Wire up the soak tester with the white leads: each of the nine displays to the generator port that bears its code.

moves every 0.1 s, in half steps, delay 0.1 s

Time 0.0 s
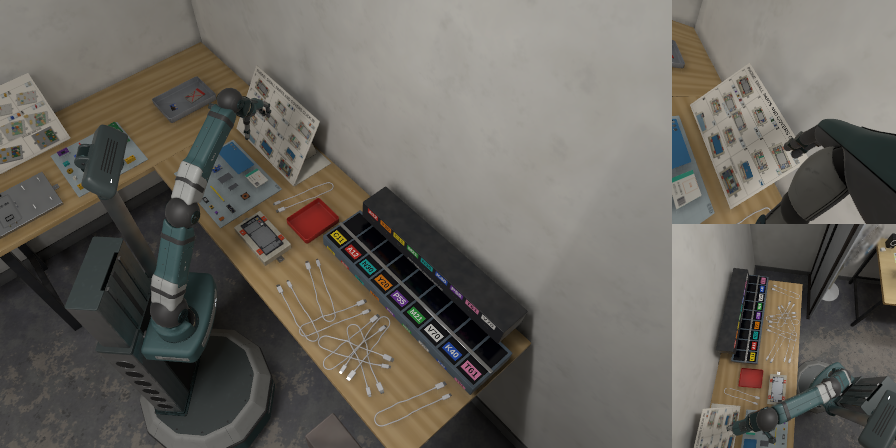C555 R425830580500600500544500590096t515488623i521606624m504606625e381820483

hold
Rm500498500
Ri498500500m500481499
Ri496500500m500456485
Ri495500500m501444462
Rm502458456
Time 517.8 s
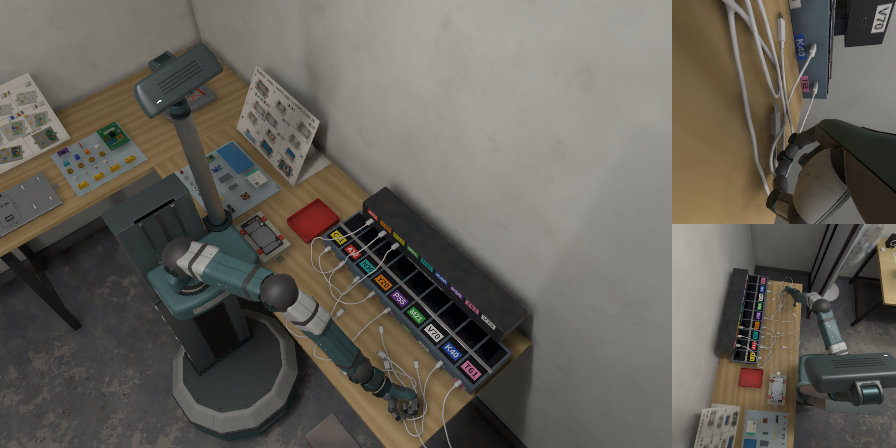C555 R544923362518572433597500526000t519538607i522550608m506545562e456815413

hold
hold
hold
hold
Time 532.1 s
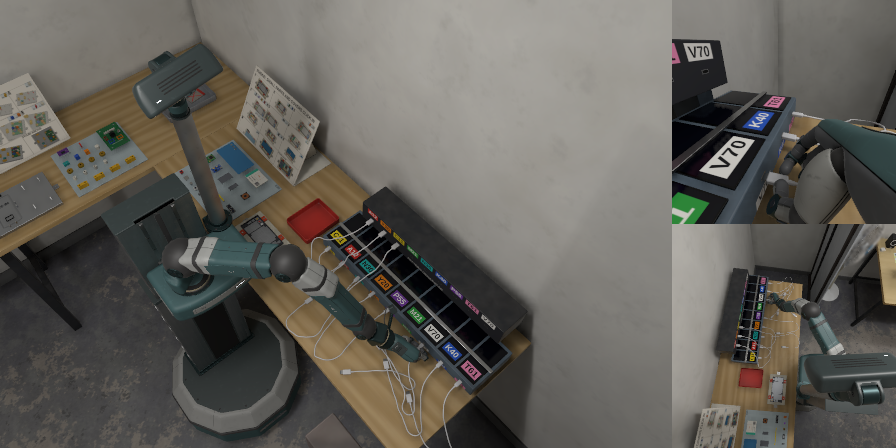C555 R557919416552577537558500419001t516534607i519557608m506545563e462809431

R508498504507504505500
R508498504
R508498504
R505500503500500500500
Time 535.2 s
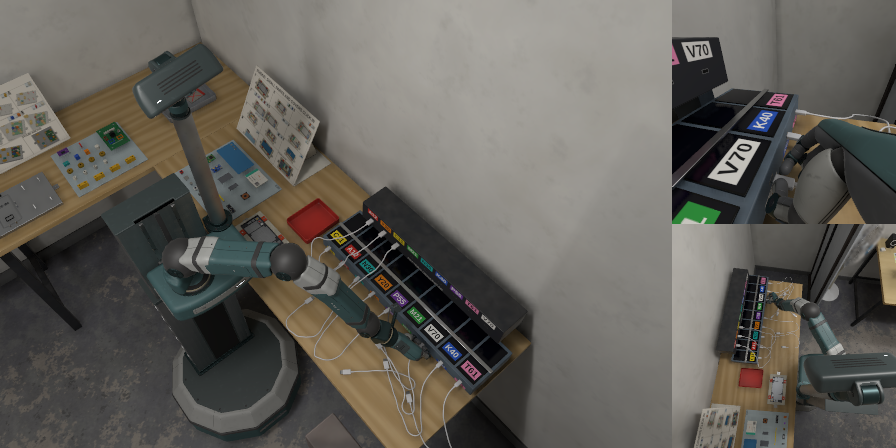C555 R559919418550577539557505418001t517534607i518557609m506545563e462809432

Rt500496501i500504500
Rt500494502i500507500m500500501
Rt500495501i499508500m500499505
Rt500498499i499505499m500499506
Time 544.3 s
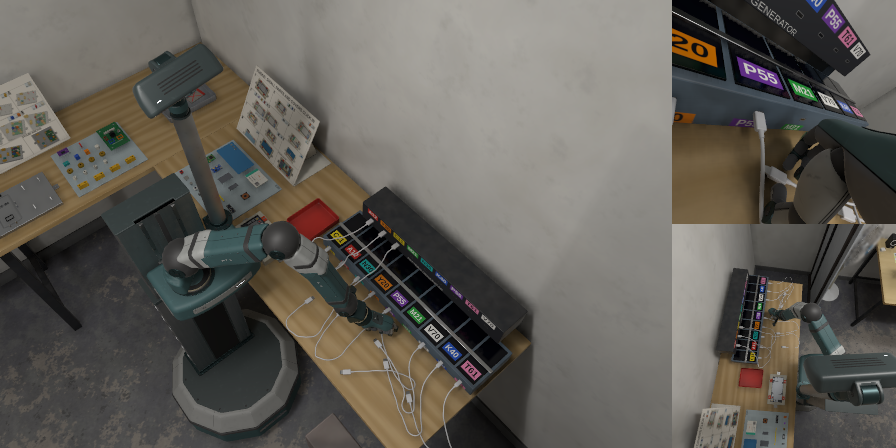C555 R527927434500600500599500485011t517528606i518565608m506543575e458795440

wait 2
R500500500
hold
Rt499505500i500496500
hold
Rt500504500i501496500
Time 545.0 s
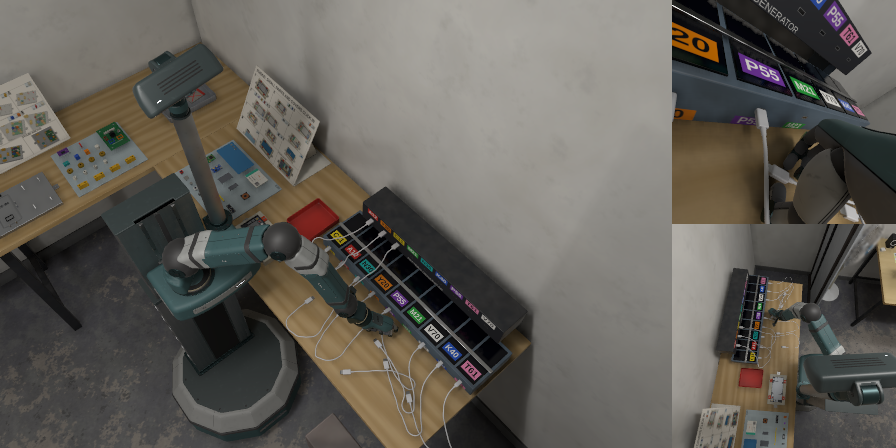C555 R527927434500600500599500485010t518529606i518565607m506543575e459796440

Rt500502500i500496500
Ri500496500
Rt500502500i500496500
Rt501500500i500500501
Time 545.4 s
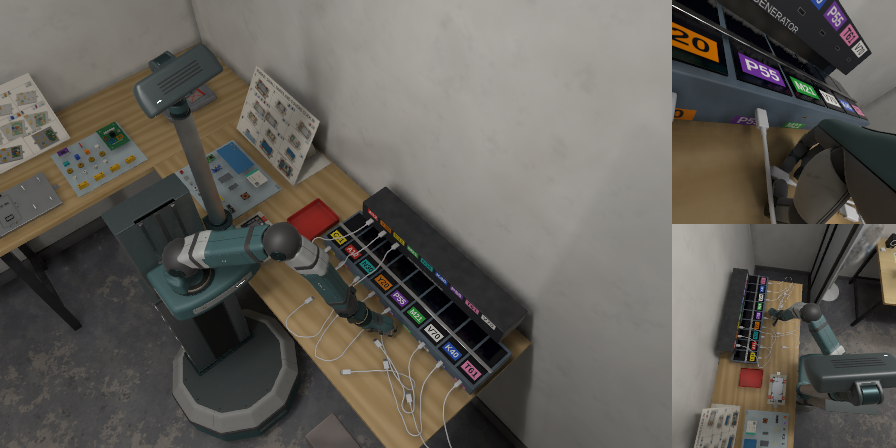C555 R527927434500600500599500485003t517533606i518560607m506543575e459796440

Rt501502499i501497499m500500499
Rt501506497i501494497m500500497
Rt501508496i502491496
Rt500508496m500500497
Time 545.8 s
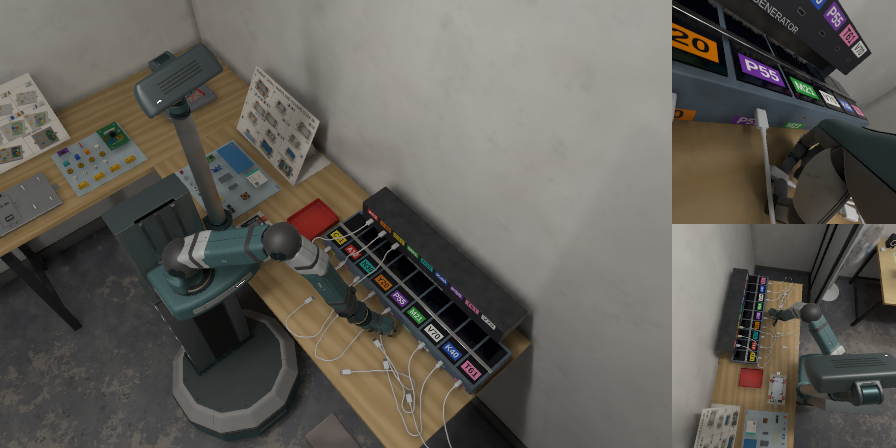C555 R527927434500600500599500485001t518534606i519558608m507543573e459796440

R500496500m500500497
R497490503m500500497
R489486509500498500500t500508496i500491495m500500497
R480484514m500500497
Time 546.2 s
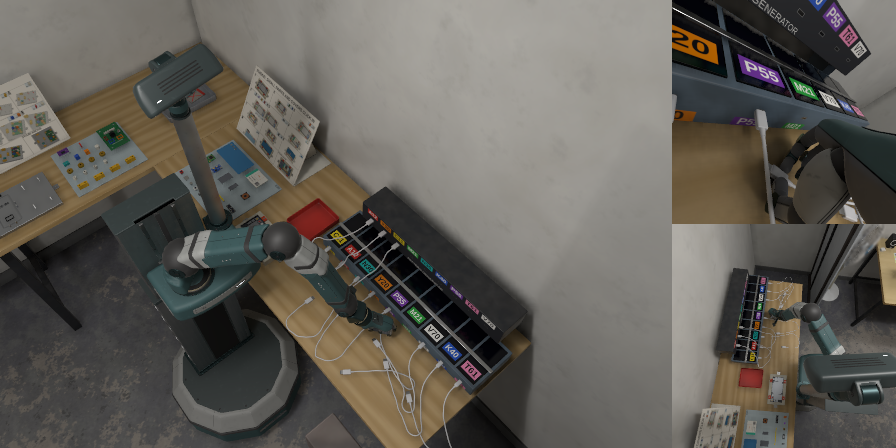C555 R527927434500600500599500485001t518535606i520558608m507543570e458795440

R471488521500496500500
R466490525500496500500i502491495m500500497
R472494523500496500500
R480496516m500500497
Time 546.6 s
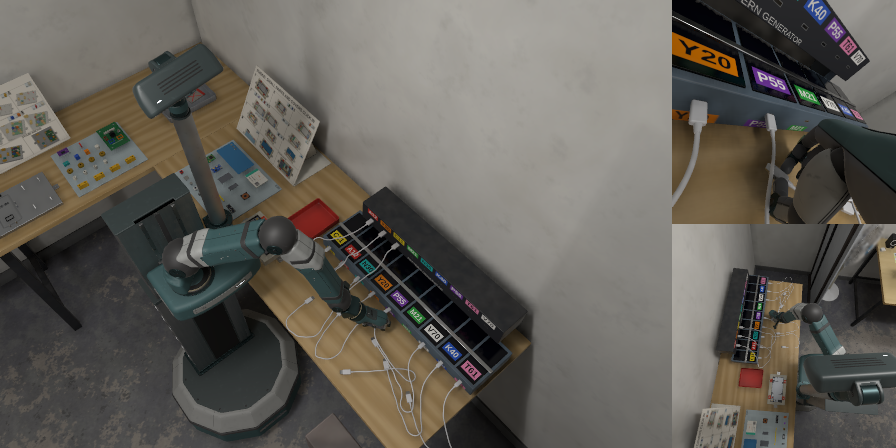C555 R521924438500600500599500487001t518535606i518558608m507544566e456791442

R489498509
hold
Rm500501499
hold
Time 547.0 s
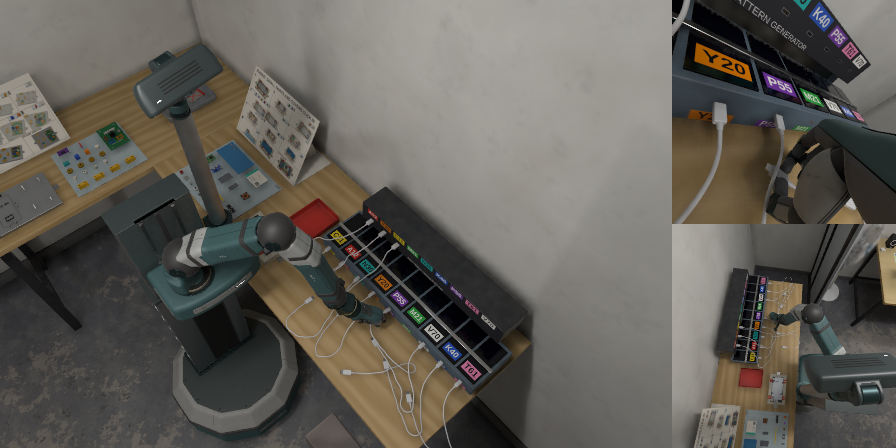C555 R519924440500600500599500488001t518535606i519558608m507544563e455790443

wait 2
R500500497
R503500495t500507497i501492496
R508500491
R514502489500502500500i501493496
R520502484500504500500t501506497
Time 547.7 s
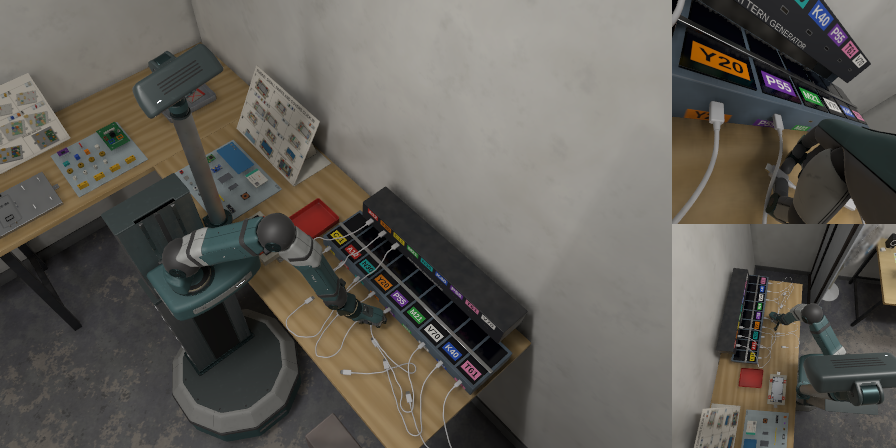C555 R519924439500600500599500488001t518535606i518558608m507544563e456790443

R528502480500504500500
R535500477500504500500
R538500474502508499500i501493497
R542498469507516496500
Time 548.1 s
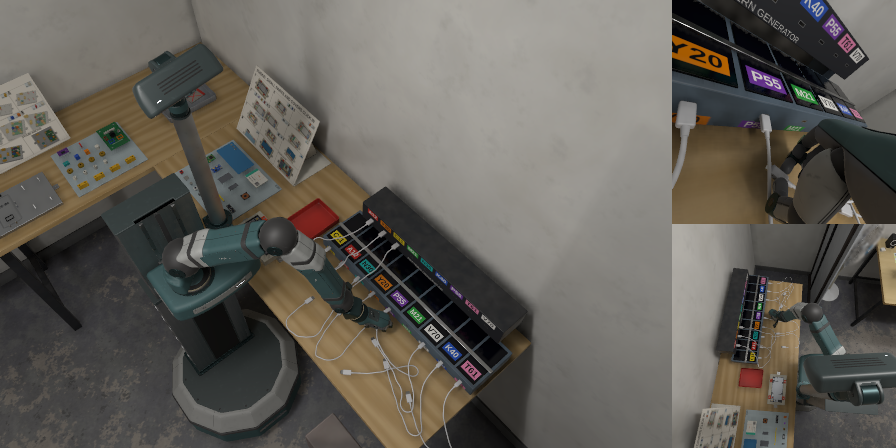C555 R525924435500600500599500485002t518535606i518558608m507544563e457793441

R545498466513524494500
R543502467519532495500
R538504471522536492500
R531508477524538488500
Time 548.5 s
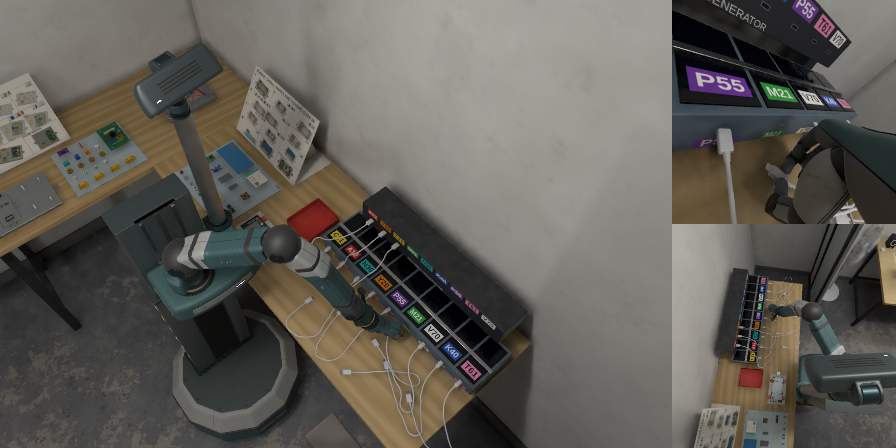C555 R534924430503600509595500470002t518535606i518558608m507544563e458797438

R521510485527538486500
R512512496527538483500
R506512501529538476500
R501510504533540471500
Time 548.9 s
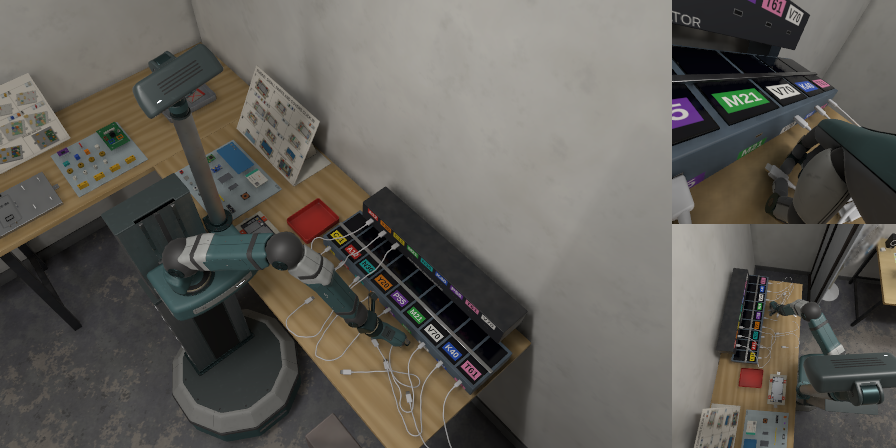C555 R539926427517595525584500445002t518535606i518558608m507544563e460801436

R498508504536542465500
R501504504533536465500
R500506503529528469500
R500504503521518478500
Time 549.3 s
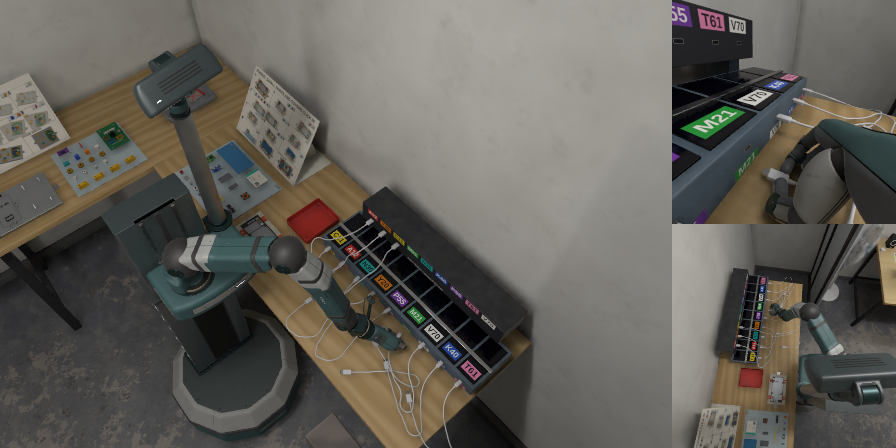C555 R541927428546581538565499424002t518535606i518558609m507544563e462806435

R500504503513512484500
hold
R498502501502502496500
hold
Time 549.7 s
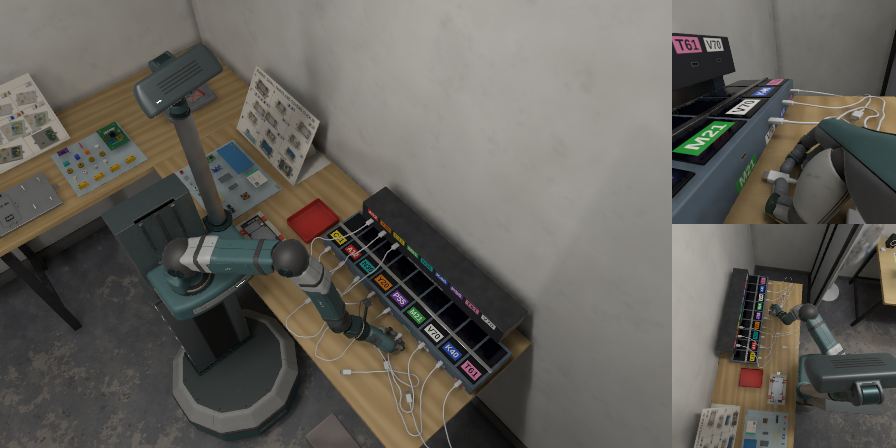C555 R542927429559570541557500418002t518535606i518558609m507544563e463809435

R500500500500500500500
hold
hold
R500498500t500507497i501492496
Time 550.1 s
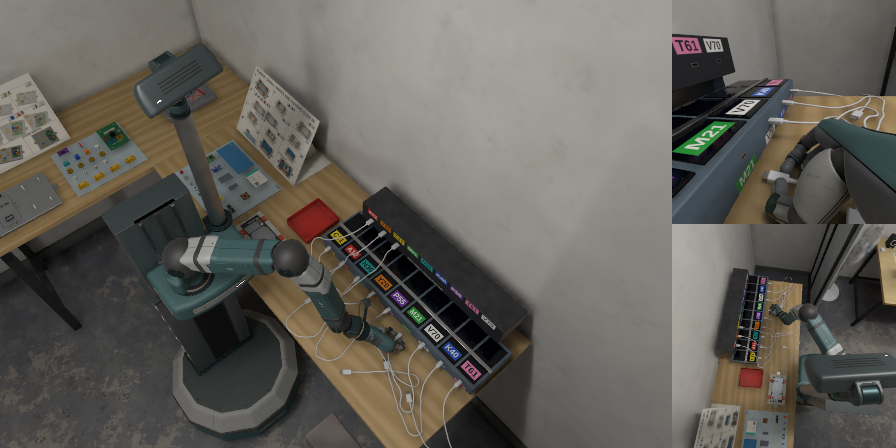C555 R541927429559570541557500418002t518535606i518558609m507544563e463810435

R500494500t501508496i502491495
R500486500t501509496
R500480500498498501500
R500480500
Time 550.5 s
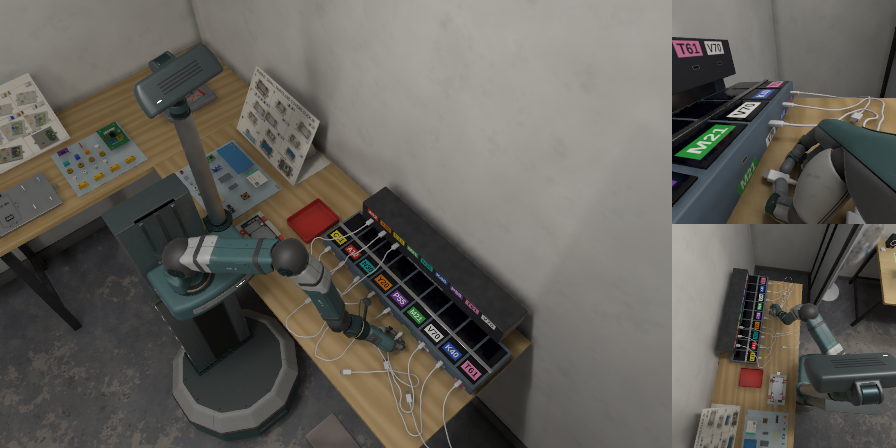C555 R541925429559570541557500418001t518535606i519558609m507544563e463808435

R500486500500498503500
R500492500
hold
R500498500500500500500
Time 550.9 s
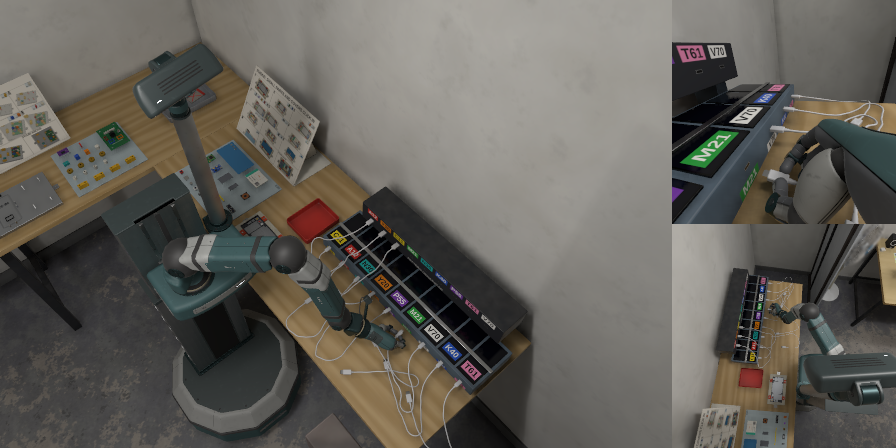C555 R541922429557571541558500419001t518535606i519558609m507544563e462805436

R500500500
Rt501510495i502489494
R499494498498498501500t502515492i503485491
R499488498497496505500i502485490
R500484500494494508500t502516491i503484490
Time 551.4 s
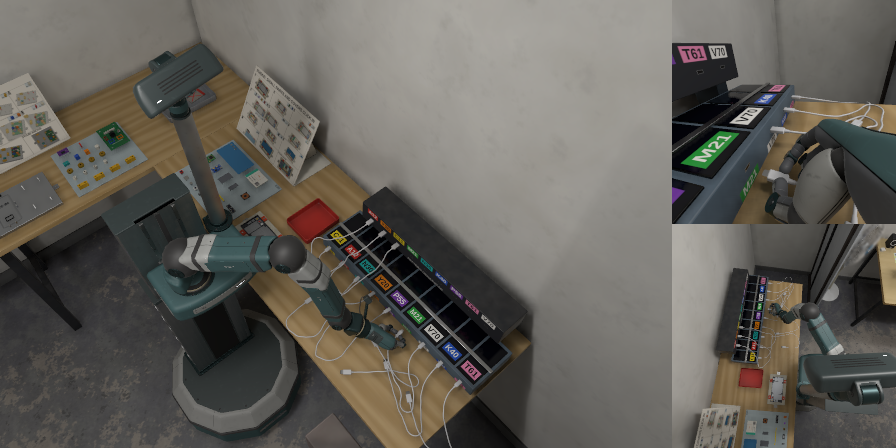C555 R541922429557572541559500419001t518535606i518557609m507544563e461805436

R503486503494494508500
R506490508495494507500
R510496510497494505500
R510500510498496504500
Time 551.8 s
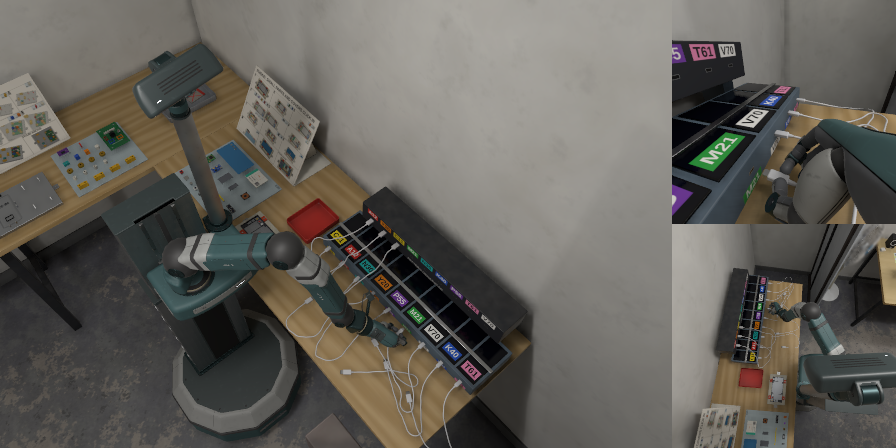C555 R542920430551576540562500421001t518535607i518557609m507544563e460801436

R508502506
hold
hold
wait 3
R501498502498498501500t502519489i504482488
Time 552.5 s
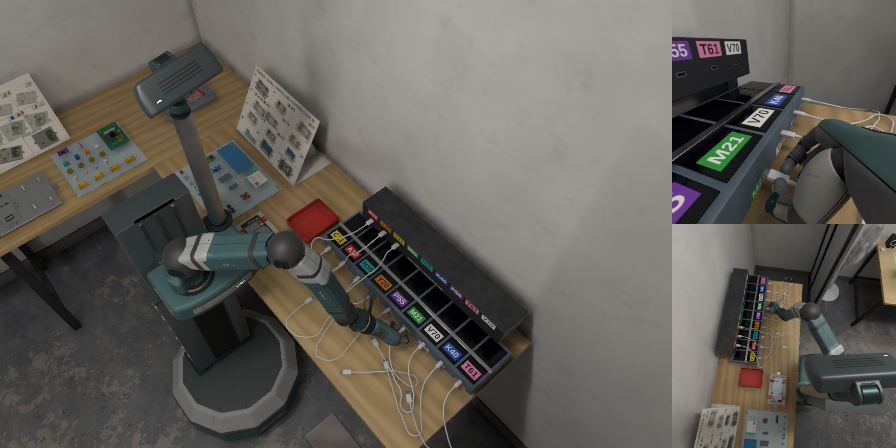C555 R543920431549577540563500422001t518535607i518557609m507544563e460801437

R504498505495496504500t502520488i504482487
R507498505495494504500
R505496503495494504500
R505498503i504481487
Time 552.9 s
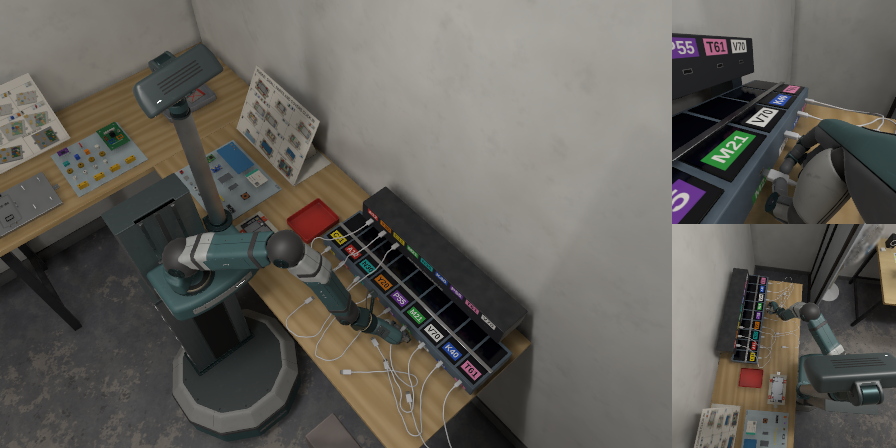C555 R544920432547579540565500424001t518535607i519557609m507544563e460801438

R505498503
R504502502
hold
R503498503
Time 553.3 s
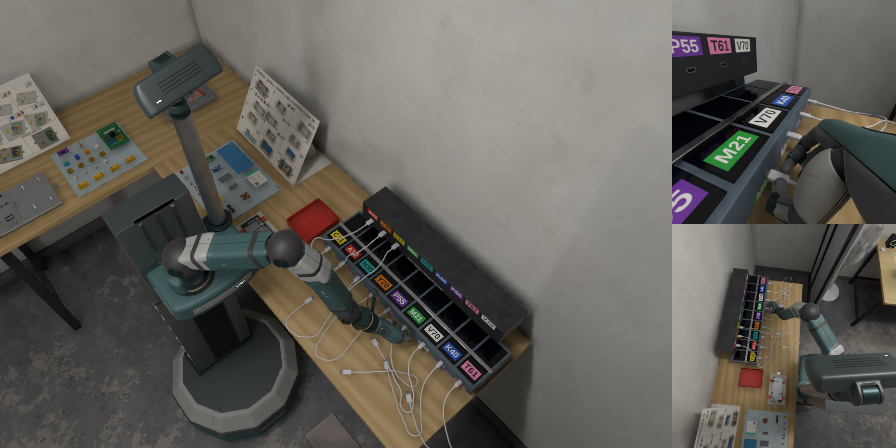C555 R545920432545580540566500425001t518535607i518558609m507544563e460801438

R501496504
hold
R504500502
hold
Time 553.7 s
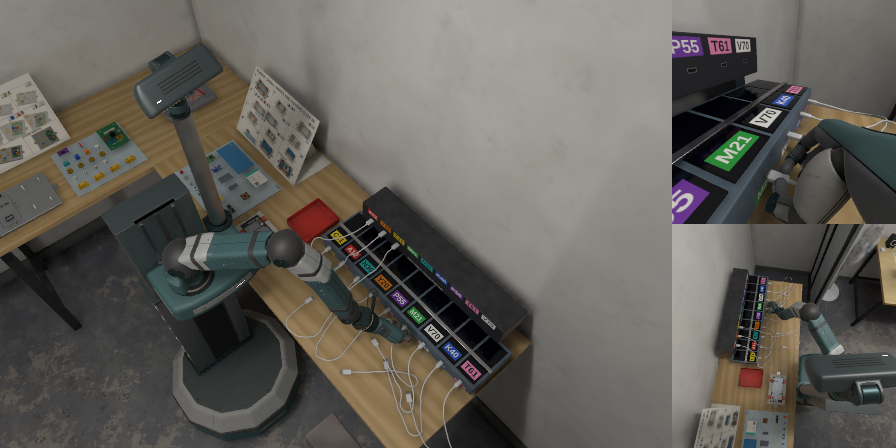C555 R545919432545580540566500425001t518535607i518558609m507544563e460801438

hold
R503498503
hold
hold
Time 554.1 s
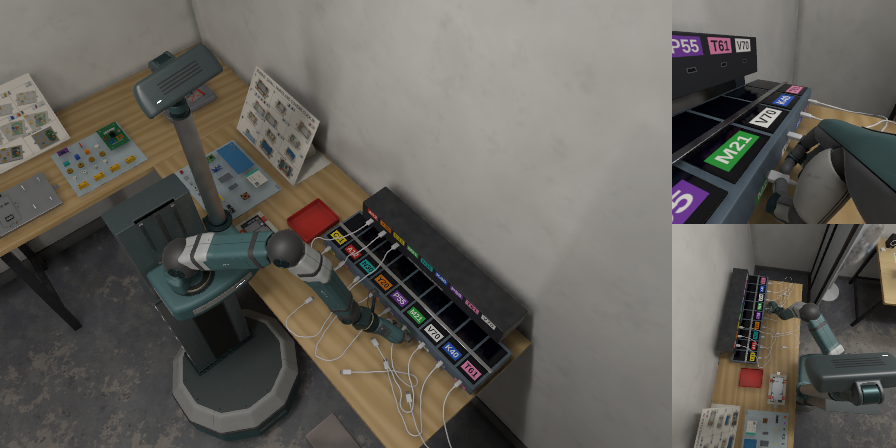C555 R545920432545580540566500425001t518535607i518558609m507544563e460801438

R504498505503502503500
R505496506505502503500
R508496506505504503500
R508496506505502503500
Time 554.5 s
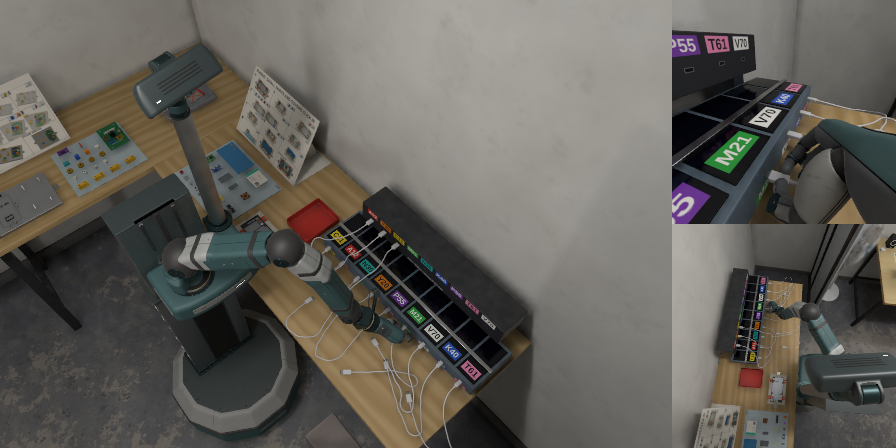C555 R545919432544580541565503424001t517535607i518558609m507544563e460801438

hold
hold
hold
hold
R501500502
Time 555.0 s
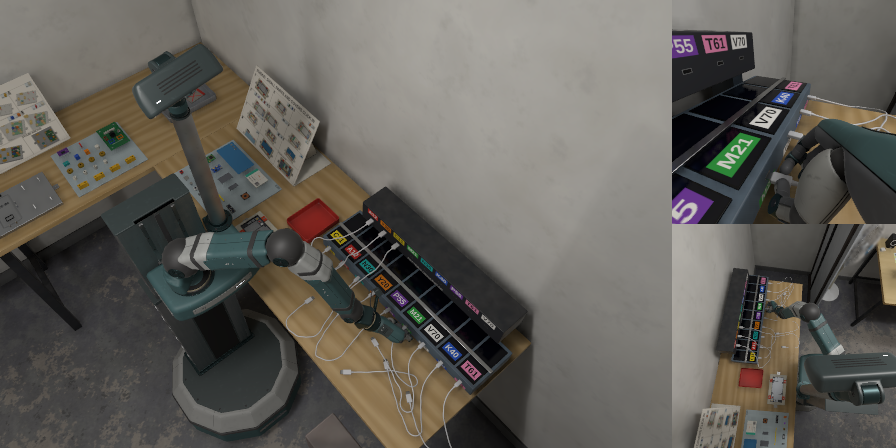C555 R545919433544579542564505423001t516535606i518558609m507544563e460800438

R500500500500500500500
R495500497
R492500494
R491500492500502500500
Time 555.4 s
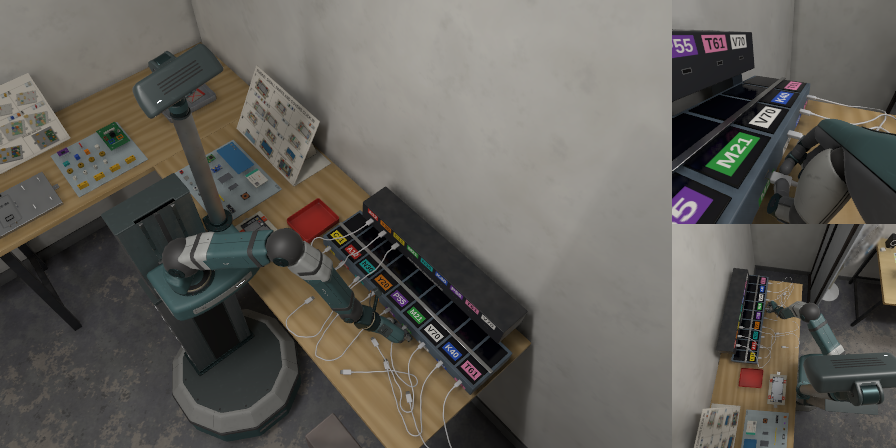C555 R545919433544580542564505423001t516535606i518558609m507544563e460800438

R494500492
hold
hold
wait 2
R501500502499500496500
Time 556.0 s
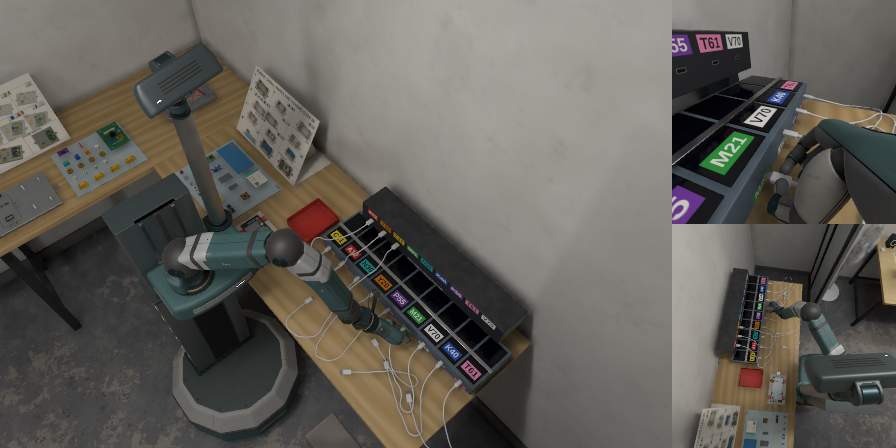C555 R544919431544580542563505423001t516535606i518558609m507544563e460800438

R504502502498498494500
R505502503496498493500
R508502504498498491500
R505502503
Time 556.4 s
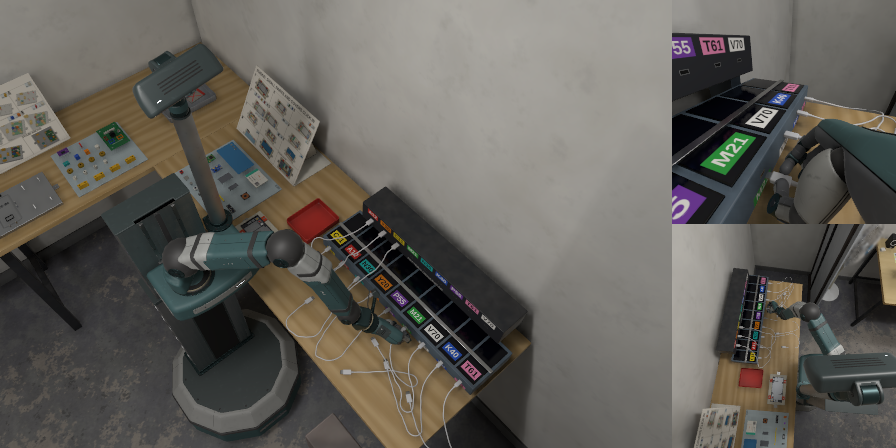C555 R545919432547579541564502423001t516535606i518558609m507544563e460801438

R505502503
hold
R504500502
R503498503
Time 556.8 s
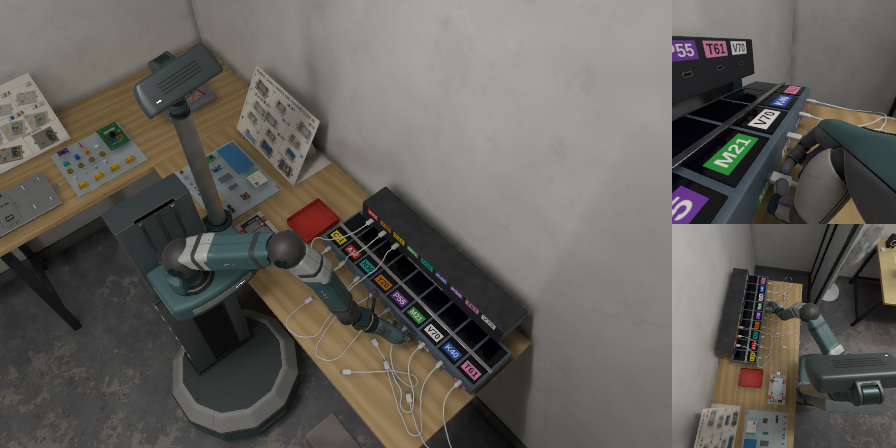C555 R545920432548577541564500423001t516535606i518558609m507544563e461802438

R502496506
R504498505
R507500505t505519488
hold
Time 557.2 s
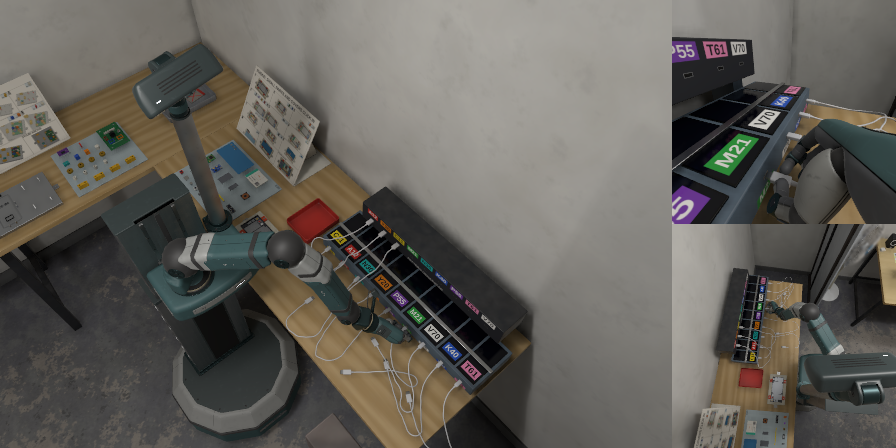C555 R545919432548577541564500423001t517535606i518558609m507545563e461802438

hold
hold
hold
R505500503
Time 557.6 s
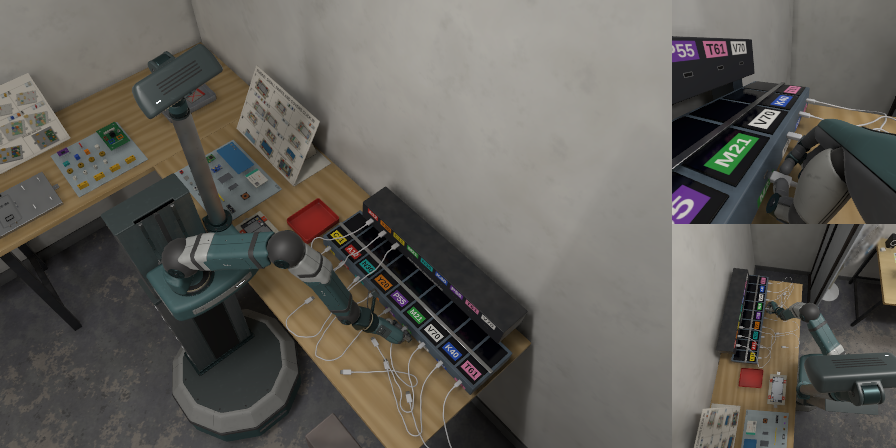C555 R545920432548577541564501423001t517535606i518558609m507544563e461802438

R501500502
R497500497
R495498494500502500500
R492500491
